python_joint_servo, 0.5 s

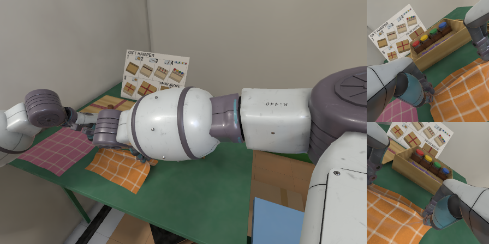R joints 138 21 -111 114 -121 77 -74, 698 71 880, 0 -1 -100, 99 -10 1, 0, tips 19 47 154, 29 62 155, 7 63 155. L joints 74 53 -33 121 47 -87 39, 711 261 882, -1 0 -100, -100 10 1, 0, tips 21 -49 154, 33 -63 155, 6 -61 154. Torso joints 339. Base. Camera 312 -190 1376, 77 22 -60, 29 -96 1
right.servo_j([2.412, 0.370, -1.943, 1.986, -2.119, 1.350, -1.298])
right.gripper.move(0.000)
right.move_thumb(0.019, 0.047, 0.154)
right.move_index(0.029, 0.062, 0.155)
right.move_middle(0.007, 0.063, 0.155)
left.servo_j([1.292, 0.922, -0.582, 2.104, 0.829, -1.510, 0.685])
left.gripper.move(0.000)
left.move_thumb(0.021, -0.049, 0.154)
left.move_index(0.033, -0.063, 0.155)
left.move_middle(0.006, -0.061, 0.154)
torso.move(0.339)
base.move(0.000, 0.000, 0.000)

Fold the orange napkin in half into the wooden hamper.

right.servo_j([2.475, 0.377, -1.910, 1.983, -2.035, 1.364, -1.342])
right.move_thumb(0.025, 0.078, 0.141)
right.move_index(0.028, 0.043, 0.146)
right.move_middle(0.007, 0.052, 0.149)
left.servo_j([1.377, 0.916, -0.576, 2.102, 0.885, -1.579, 0.684])
left.move_thumb(0.025, -0.079, 0.141)
left.move_index(0.029, -0.042, 0.146)
left.move_middle(0.007, -0.053, 0.150)
torso.move(0.337)
